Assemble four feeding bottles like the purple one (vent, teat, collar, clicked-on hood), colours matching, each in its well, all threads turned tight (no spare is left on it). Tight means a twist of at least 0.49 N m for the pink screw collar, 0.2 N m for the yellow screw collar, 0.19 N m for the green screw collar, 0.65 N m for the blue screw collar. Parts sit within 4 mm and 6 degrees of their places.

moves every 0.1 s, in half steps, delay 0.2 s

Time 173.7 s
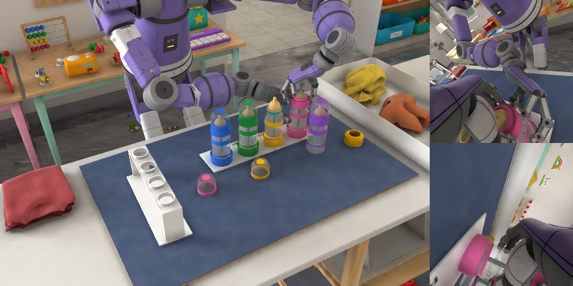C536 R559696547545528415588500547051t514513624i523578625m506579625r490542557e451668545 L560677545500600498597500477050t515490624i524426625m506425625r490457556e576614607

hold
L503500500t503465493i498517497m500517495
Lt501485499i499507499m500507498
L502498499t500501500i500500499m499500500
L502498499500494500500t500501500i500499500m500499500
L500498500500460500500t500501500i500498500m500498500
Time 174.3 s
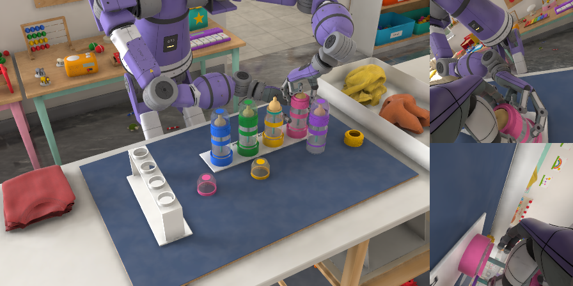C536 R559696547545528415588500547051t515513624i523578625m506579625r490542557e451668544 L560677545500600499591500458050t515490624i525425625m506425625r490457556e575614602

L500498500500424500500t500501500i500498500m500498500
L500500500500406500500t500503500i500496500m500496500e516494579
L499500498500402500500t500505500i500490500m500491500r500502505
L498500497498404501500t500503500i499490500m500491500r500501505
L499500498498404501500t500501500i499493500r500501505
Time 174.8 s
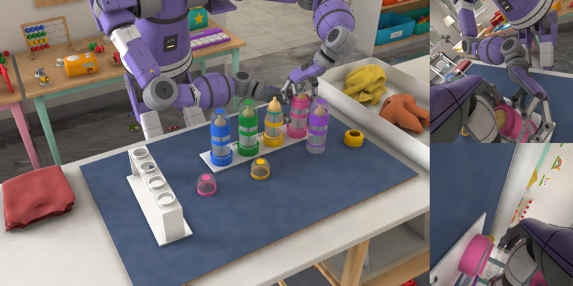C536 R559695547545528415588500547051t515513624i523578625m506579625r490542557e450668544 L560677545501600500600499505057t515494624i525422625m506421625r490457556e578614613

L502500499500404500500t500499500r500501505
L502500499500406500500r500501505e497484561
L499498498498412501500t500499500
L499498498498422501500t500499500
L500500500498430501500
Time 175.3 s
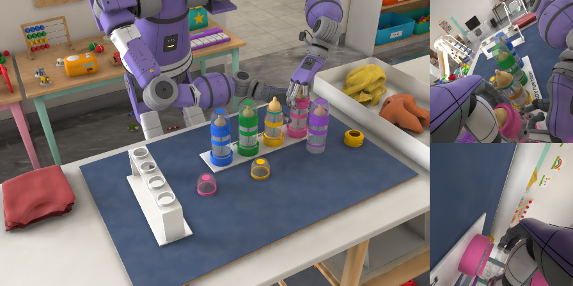C536 R559696547545528415588500547051t515513624i523578625m506579625r490542557e450668544 L560677545501600501559498581069t515496624i524412625m506412625r490460564e578612634

L500502500500430500500
L502502499500426500500
L502500496500418500500
L502500496499410498500
L503498498499404498500
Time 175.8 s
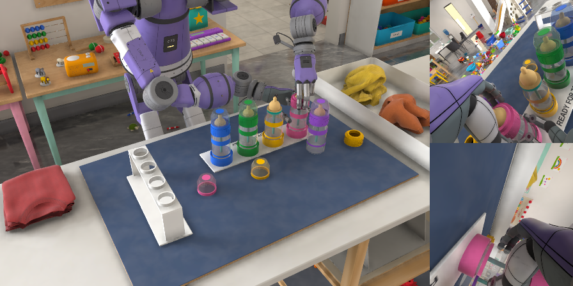C536 R559696547545528415588500547051t515513624i523578625m506579625r490542557e450668544 L560677545500600501492499600068t515495624i524412625m506412625r490459566e577611639

L503498498500402500500
L504500499500402500500e500512410
L503502500502404499500
L503500500500432497500
L500502500502472499500
